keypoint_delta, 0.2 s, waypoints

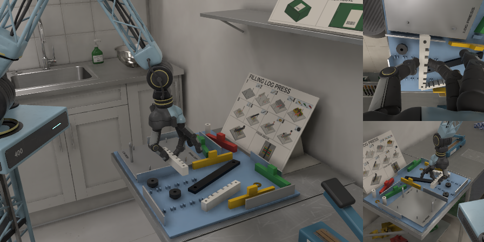R -62 570 1127, 6 100 3, 88 -7 47, 15, tips 0 -20 175, 30 95 176, 0 18 177, -30 94 176. Camera 1489, -2 37 93, 100 4 0

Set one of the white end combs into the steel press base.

R490500534512498508490500486t500529485i500500500m500455473r500500500
